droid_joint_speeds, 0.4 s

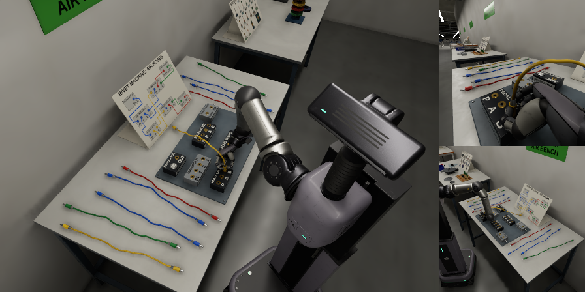R joints 30 112 45 95 57 -78 -114, 79 -427 56, 36 65 -66, 89 -45 4, 0, tips 18 31 87, 16 49 91, 5 37 53, -9 36 47. Torso joints 831. Base. Camera 579 173 1118, -40 -52 -76, -82 57 4

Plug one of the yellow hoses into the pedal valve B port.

[0.03, 0.05, -0.12, 0.23, 0.39, 0.03, -0.10, 1.00, 0.000, 0.000, 0.000, 0.000, 0.000, 0.000, 0.000, 0.000, 0.000, 0.000, 0.000, 0.000, -0.002, 0.000, 0.000, 0.000]
